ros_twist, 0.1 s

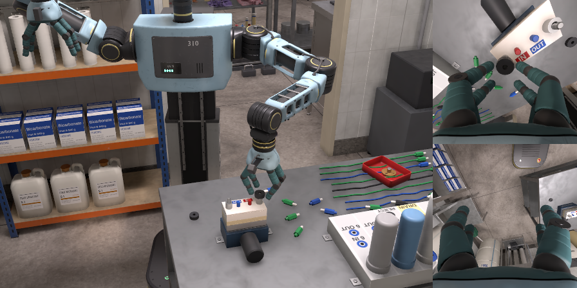R 363 -330 490, 0 0 -100, 0 100 0, 112, tips 19 -66 131, 19 66 131, -19 66 131, -19 -66 131. L 531 245 145, 0 0 -100, -42 -91 0, 34, tips 19 25 131, 19 -25 131, -19 -25 131, -19 24 131. Base. Camera 1599 171 908, -86 -4 -50, -3 100 -2

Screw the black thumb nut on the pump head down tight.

right_twist: {linear: {x: 0.000, y: 0.000, z: 0.000}, angular: {x: 0.00, y: 0.00, z: 0.00}}
right_gripper: {position: 0.112}
right_thumb: {thumb_x: 0.000, thumb_y: 0.000, thumb_z: 0.000}
right_index: {index_x: 0.000, index_y: 0.000, index_z: 0.000}
right_middle: {middle_x: 0.000, middle_y: 0.000, middle_z: 0.000}
right_ring: {ring_x: 0.000, ring_y: 0.000, ring_z: 0.000}
left_twist: {linear: {x: 0.003, y: -0.041, z: 0.000}, angular: {x: -0.01, y: 0.00, z: 2.14}}
left_gripper: {position: 0.033}
left_thumb: {thumb_x: 0.000, thumb_y: 0.000, thumb_z: 0.000}
left_index: {index_x: 0.000, index_y: 0.000, index_z: 0.000}
left_middle: {middle_x: 0.000, middle_y: 0.000, middle_z: 0.000}
left_ring: {ring_x: 0.000, ring_y: 0.000, ring_z: 0.000}
cmd_vel: {linear: {x: 0.000, y: 0.000}, angular: {z: 0.00}}
